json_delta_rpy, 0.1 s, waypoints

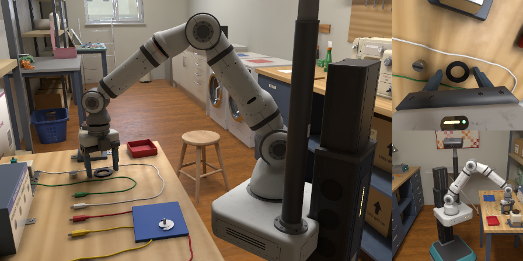R 468 349 13, -1 0 -100, -24 -97 0, 76. Base. Camera -424 946 474, 62 -73 -31, -76 -64 -1

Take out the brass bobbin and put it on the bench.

{"arm": {"position": {"x": 0.1, "y": 0.1, "z": 15.7}, "rotation": {"roll": -0.2, "pitch": 0.2, "yaw": -0.4}}, "base": {"forward": -0.7, "left": 0.0, "turn_left": 0.0}}
